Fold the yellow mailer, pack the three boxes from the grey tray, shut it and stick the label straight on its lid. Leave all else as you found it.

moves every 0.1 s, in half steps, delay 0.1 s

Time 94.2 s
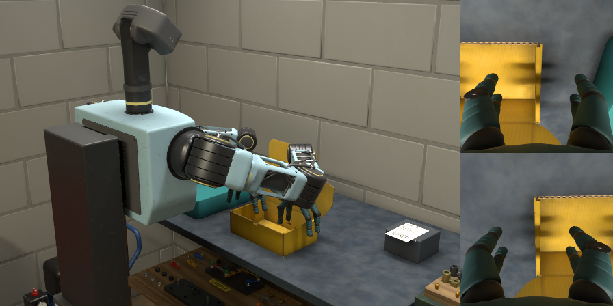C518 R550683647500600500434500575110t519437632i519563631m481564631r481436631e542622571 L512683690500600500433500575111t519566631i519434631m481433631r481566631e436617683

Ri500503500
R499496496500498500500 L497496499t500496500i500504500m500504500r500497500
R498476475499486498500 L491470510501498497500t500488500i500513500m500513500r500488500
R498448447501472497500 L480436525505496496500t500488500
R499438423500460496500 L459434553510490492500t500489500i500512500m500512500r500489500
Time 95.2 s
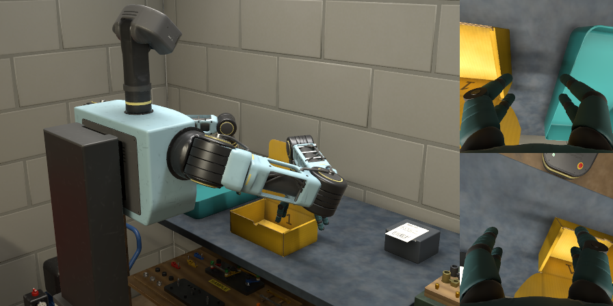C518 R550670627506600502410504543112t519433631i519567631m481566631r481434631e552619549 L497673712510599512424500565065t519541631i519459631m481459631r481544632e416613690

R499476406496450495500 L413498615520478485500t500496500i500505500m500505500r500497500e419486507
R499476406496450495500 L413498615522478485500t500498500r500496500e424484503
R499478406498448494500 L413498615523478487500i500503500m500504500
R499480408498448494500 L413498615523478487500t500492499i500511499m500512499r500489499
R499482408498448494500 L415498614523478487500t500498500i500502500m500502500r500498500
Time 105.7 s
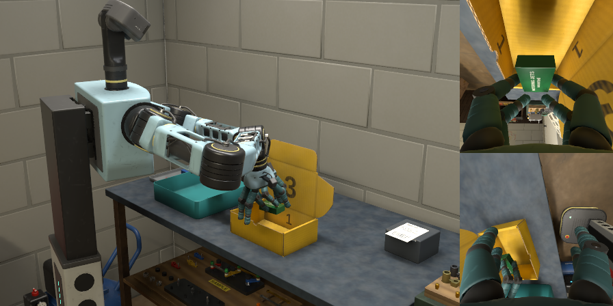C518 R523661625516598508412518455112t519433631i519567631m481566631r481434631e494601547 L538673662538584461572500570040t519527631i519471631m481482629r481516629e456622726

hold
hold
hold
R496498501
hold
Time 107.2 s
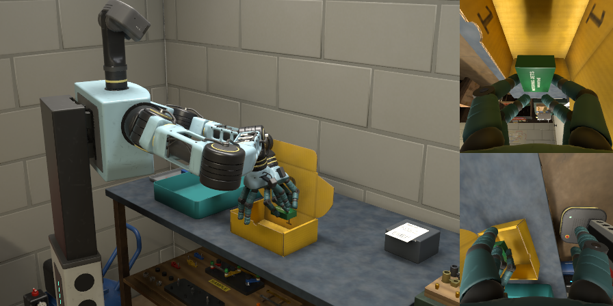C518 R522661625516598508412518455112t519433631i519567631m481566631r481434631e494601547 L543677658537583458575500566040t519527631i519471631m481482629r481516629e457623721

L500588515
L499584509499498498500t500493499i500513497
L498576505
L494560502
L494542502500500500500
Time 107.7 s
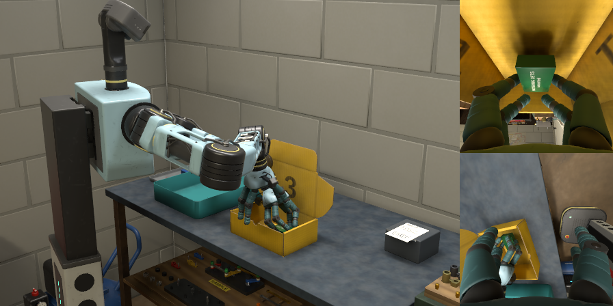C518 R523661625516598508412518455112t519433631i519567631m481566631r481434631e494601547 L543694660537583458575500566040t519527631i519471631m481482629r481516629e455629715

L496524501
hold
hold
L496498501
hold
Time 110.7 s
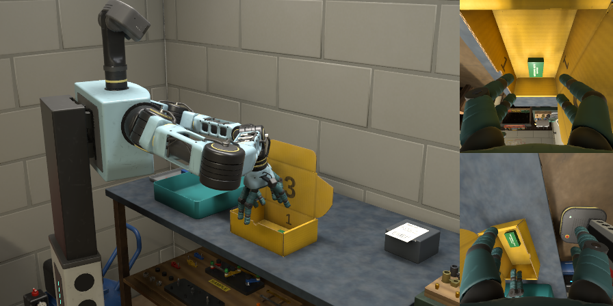C518 R522661625515598509412518455112t519433631i519567631m481566631r481434631e494601546 L523673683531589466575499566068t519543631i519458632m481458631r481542631e446620745

L399500612514502514500
L399500612512502514500
L399500612512502514500
L399500614514502514500
L403500617514502514500
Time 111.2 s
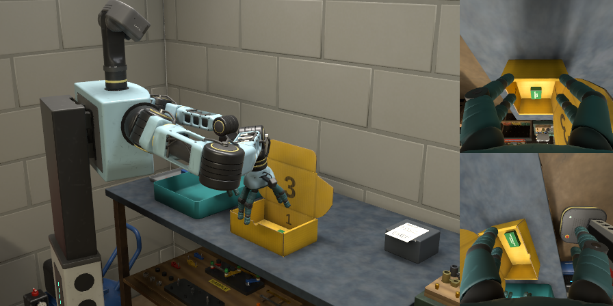C518 R522661625515598509412518455112t519433631i519567631m481566631r481434631e494601546 L503673705523594474576499565068t519543631i519458632m481458631r481542631e429617761

L409500621514502514500e413468550
L417500624514502514500
L424498628514502514500
L433498633514502514500
L438498635514502514500
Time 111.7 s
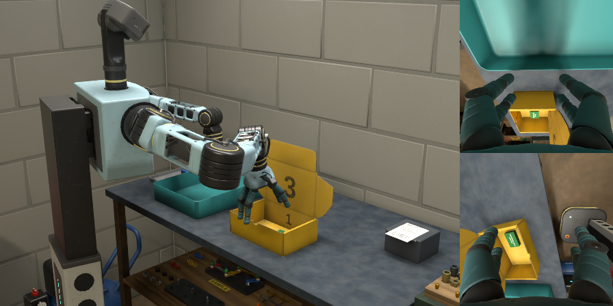C518 R522661625516598508412518455112t519433631i519567631m481566631r481434631e494601546 L488673731515597483577500564068t519543631i519458632m481458631r481542631e411611769

L444500639514502514500
L447500640514502514500
L449500641515502511500
L449500641515502511500
L449500641515502511500
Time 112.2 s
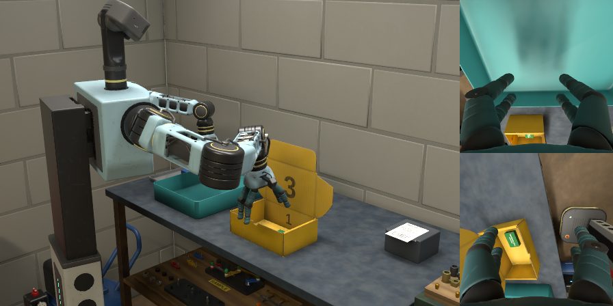C518 R522661625516598508412518455112t519433631i519567631m481566631r481434631e494601546 L477673760506600492577500563068t519543631i519458632m481458631r481542631e399607772

L450498639515500511500
L450498639515500511500e477484503
L450498639515500511500e488484503
L450500639516502513500
L450500639516502513500
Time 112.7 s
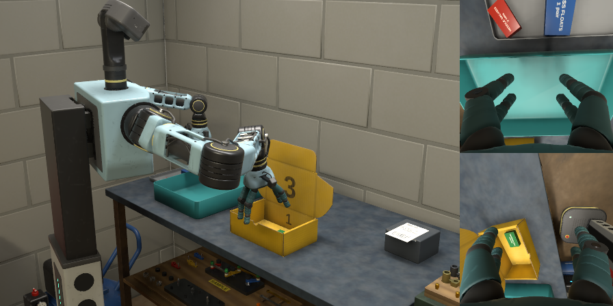C518 R522661625516598508412518455112t519433631i519567631m481566631r481434631e494601546 L468673785499600501578500563068t519543631i519458632m481458631r481542631e395604772

L450506639516502513500
L454516633515500511500
L462552604512500508500
L475582571510500504500
L485574538
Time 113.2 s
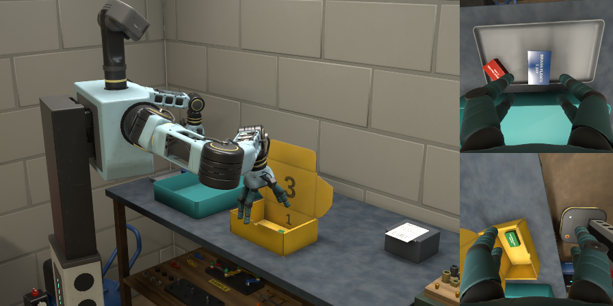C518 R522661625516598508412518455112t519433631i519567631m481566631r481434631e494601546 L460680809492599508578501563068t519543631i519458632m481458631r481542631e398606772

L493546516
hold
hold
hold
hold
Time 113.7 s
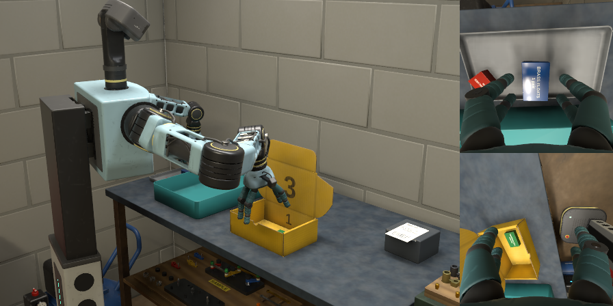C518 R522661625516598508412518455112t519433631i519567631m481566631r481434631e494601546 L459686812492599511578500562068t519543631i519458632m481458631r481542631e399608772

hold
hold
L501498497
L500498496
hold
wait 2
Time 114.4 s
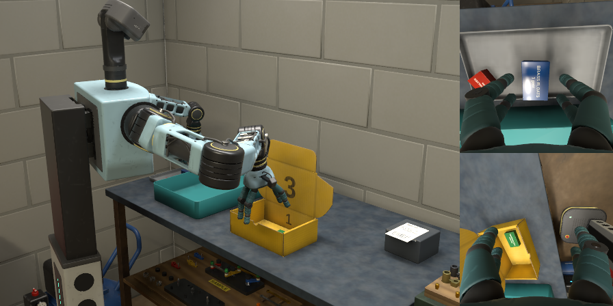C518 R522661625516598508412518455112t519433631i519567631m481566631r481434631e494601546 L460686811492599511578500562068t519543631i519458632m481458631r481542631e399608772

L499532496495500498500
L500562494491500495500
L500572494
L499562496
L499540498
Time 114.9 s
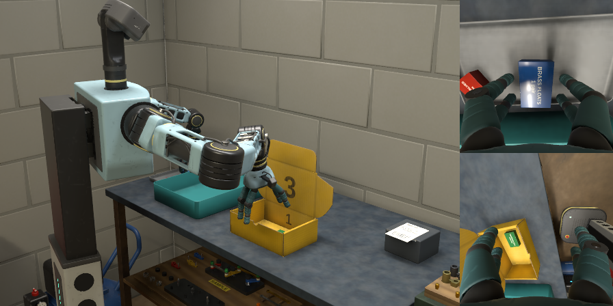C518 R522661625516598508412518455112t519433631i519567631m481566631r481434631e494601546 L460697811494600507578501562068t519543631i519458632m481458631r481542631e402612770

hold
hold
hold
hold
Lt500494500i500505500m500506500r500494500
Lt500488500i500511500m500512500r500488500
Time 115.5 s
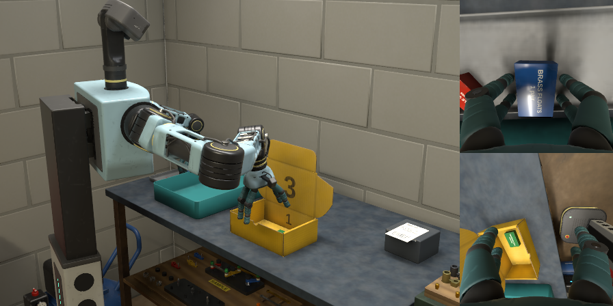C518 R522661625516598508412518455112t519433631i519567631m481566631r481434631e494601546 L460699811494600507578500562067t519542631i519458632m481458631r481542631e403614770

Lm500512500
Lt500490500i500511500m500511500r500489500
L497498499t500498499i500504499m500504499r500496499
Lt500495498i500509498m500509498r500491498
L497496499m500510498
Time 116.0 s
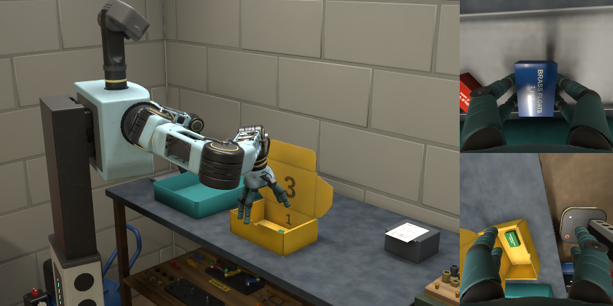C518 R522661625516598508412518455112t519433631i519567631m481566631r481434631e494601546 L460699811494600507578500562051t519533631i519466631m481466631r481533631e403614770

L497486499
L499470498t500495500m500509499
L499432498e482468509
L500398494e475456512
L507378475
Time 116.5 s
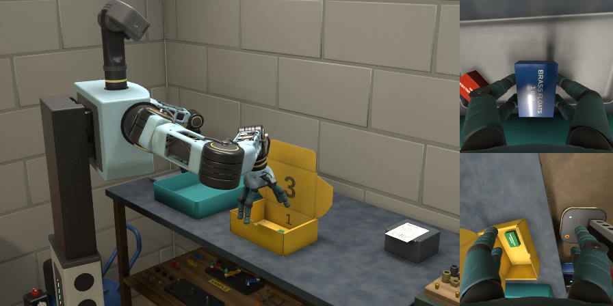C518 R522661625516598508412518455112t519433631i519567631m481566631r481434631e494601546 L460690811494600507578500562050t519533631i519466631m481467631r481533631e400609771

L514382449
L526410416
L535444389
L543472372
L546488363498498501500
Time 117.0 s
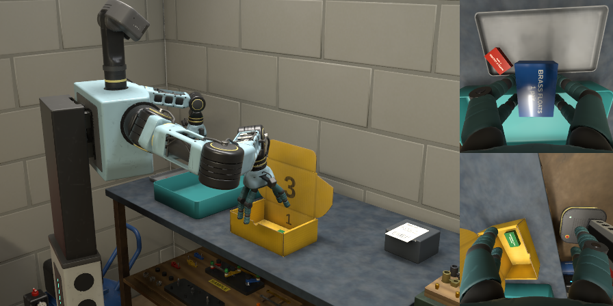C518 R522661625516598508412518455112t519433631i519567631m481566631r481434631e494601547 L466674795494600508578500562050t519533631i519466631m481467631r481533631e395604772

L545494361
L544498359e544508497
L546498358e550510495
L546498358e563512492
L546500358498498501500e566516488
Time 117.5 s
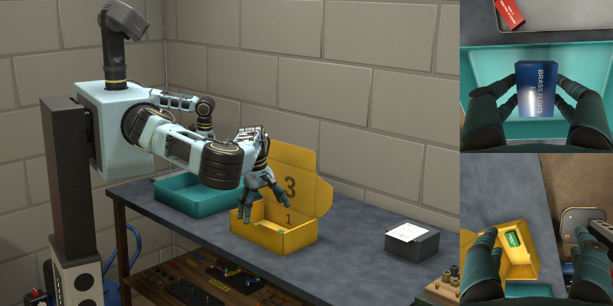C518 R522661625516598508412518455112t519433631i519567631m481566631r481434631e494601547 L475673767494600507578500563050t519533631i519466631m481467631r481533631e403606772

L545500361e575518483
L545500361e582516478
L544498359
L545498361499498498500
L543498362
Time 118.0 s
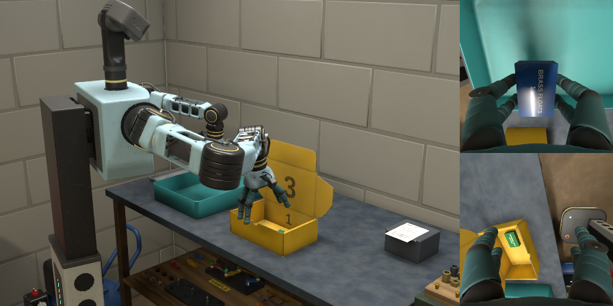C518 R522661625516598508412518455112t519433631i519567631m481566631r481434631e494601547 L485673739493600507577500564050t519533631i519467631m481467631r481533631e420609767

L546498363
L546498363
L551498365498498501500
L554500368
L566500374
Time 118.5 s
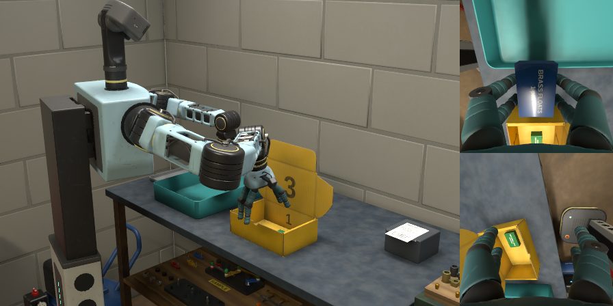C518 R522661625516598508412518455112t519433631i519567631m481566631r481434631e494601547 L496673711493600507576501565050t519533631i519467631m481467631r481533631e439614754

L577500381499498498500
L589498390
L599498398
L603498402
L600498410
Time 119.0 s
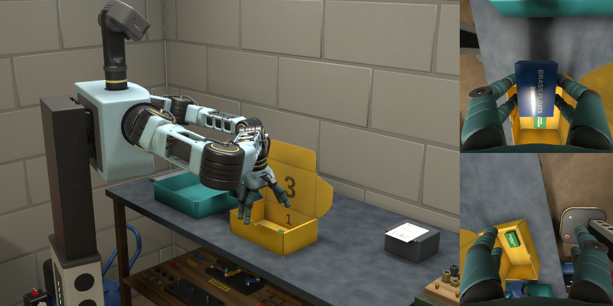C518 R523661625516598508412518455112t519433631i519567631m481566631r481434631e494601547 L515673689492599507575501566050t519533631i519467631m481467631r481533631e457614730

L571496437
hold
L513498490
hold
L500500504499498496500
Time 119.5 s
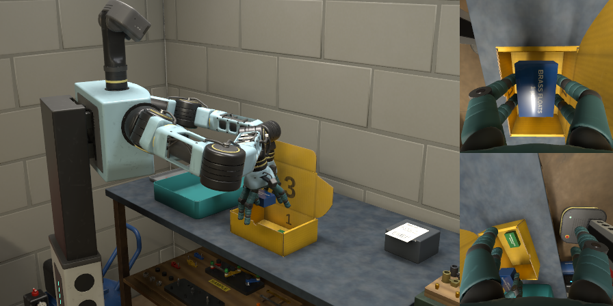C518 R522661625516598508412518455112t519433631i519567631m481566631r481434631e494601547 L524673681493600507576501566050t519533631i519467631m481467631r481533631e462612716

hold
L498498501
hold
L496516501
L496548501
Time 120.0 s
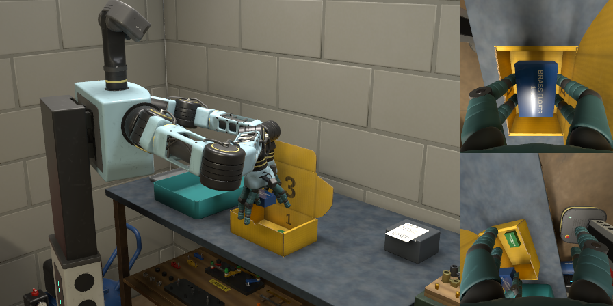C518 R523661625515598508412518455112t519433631i519567631m481566631r481434631e494601547 L524674681494600506575500566050t519533631i519467631m481467631r481533631e462612717

L496578501e500526472
L496590501502498499500
L496590501
L496584501
L496572501
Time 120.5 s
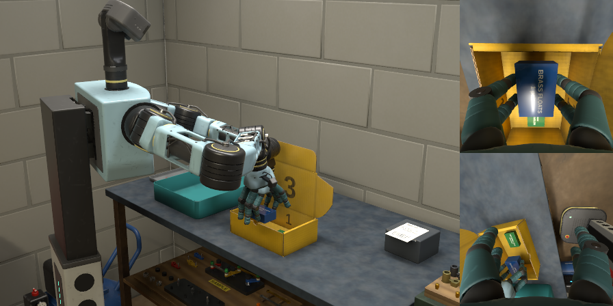C518 R523661625516598508412518455112t519433631i519567631m481566631r481434631e494601547 L524692681494600507574500567050t519533631i519467631m481467631r481533631e460618711

L494554502
L496534501
L496518501
hold
hold
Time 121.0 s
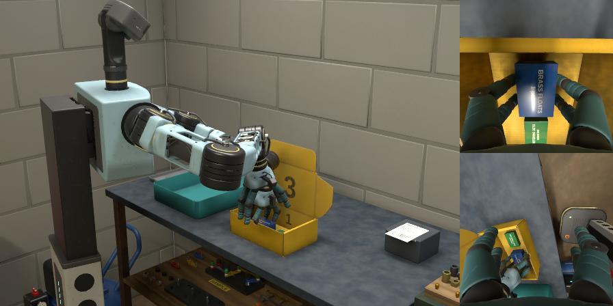C518 R522661625516598508412518455112t519433631i519567631m481566631r481434631e494601547 L524699681494600507574500567050t519533631i519467631m481467631r481533631e460621706

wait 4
L494496502
hold
hold
L494498502
hold
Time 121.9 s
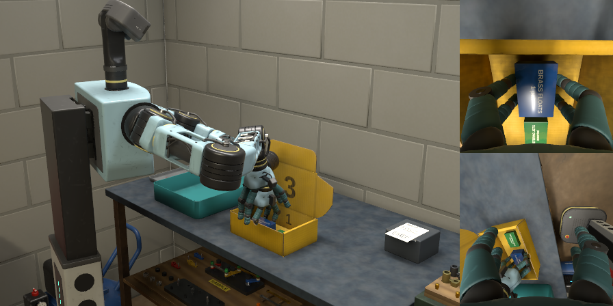C518 R522661625516598508412518455112t519433631i519567631m481566631r481434631e494601547 L524698681494600507574500567050t519533631i519467631m481467631r481533631e460621707

hold
hold
L496496501t500497500i500504500m500504500r500496500
L496494501t500499500i500499500m500499500r500499500
Lt500502500i500498500m500498500r500502500
Lt500504500i500496500m500496500r500504500
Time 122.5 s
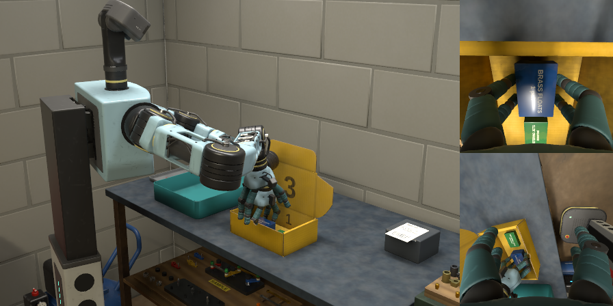C518 R522661625515598508412518455112t519433631i519567631m481566631r481434631e494601547 L524698681494600507574500567052t519534631i519465631m481465631r481534631e460621708

Lt500511500i500491500m500491500r500510500
hold
Lt500506500i500494500
Lr500503500
L496474501m500499500
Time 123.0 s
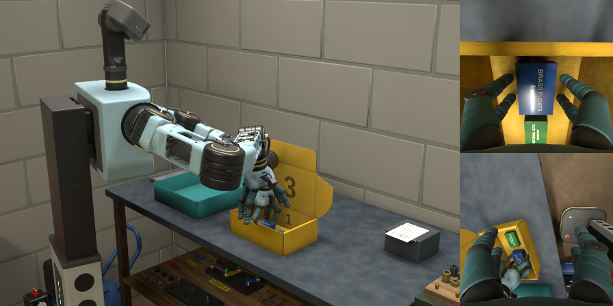C518 R522661625516598508412518455112t519433631i519567631m481566631r481434631e494601547 L524698681494600507574500567070t519543631i519457631m481457631r481543631e460621708

L496432500
L494392502
L490370506e509446559
L470380523501496502500
L441412547502490506500
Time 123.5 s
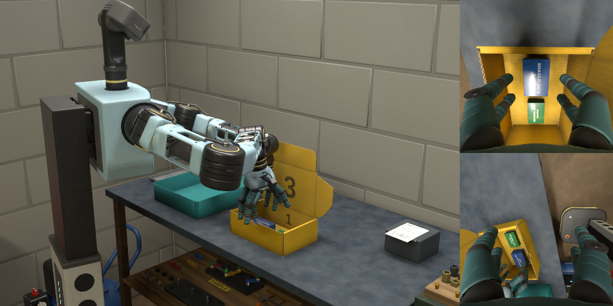C518 R522661625515598509412518455112t519433631i519567631m481566631r481434631e494601547 L523679682495600507574499567071t519543631i519457631m481456631r481543631e461614718

L416448569505486507500
L399474586505484507500
L391490594506482509500
L391496598506482509500
L395498603506480510500
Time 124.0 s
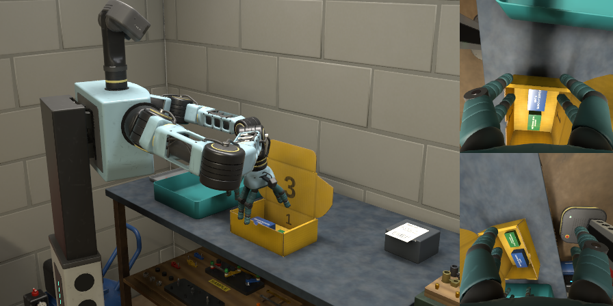C518 R522661625515598509412518455112t519433631i519567631m481566631r481434631e494601546 L504673698491599509566499575071t519543631i519457631m481456631r481543631e450614742

L401500607506480510500e423496592
L408500613504480511500e418490585
L411500616504480509500
L414500619504482509500
L415500621506482509500
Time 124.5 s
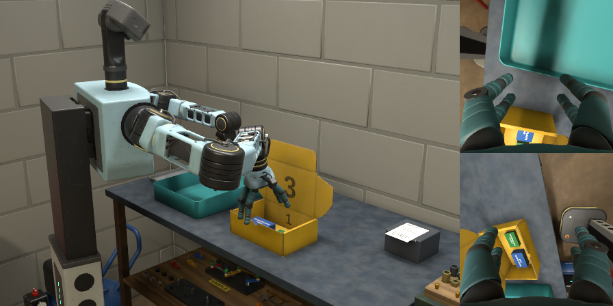C518 R523661625515598509412518455112t519433631i519567631m481566631r481434631e494601546 L486672720484598511556500583071t519543631i519457631m481456631r481543631e433613760

L417500620506482510500
L417500620506480510500
L419500619504480509500
L419500619504480509500
L419500619504482509500
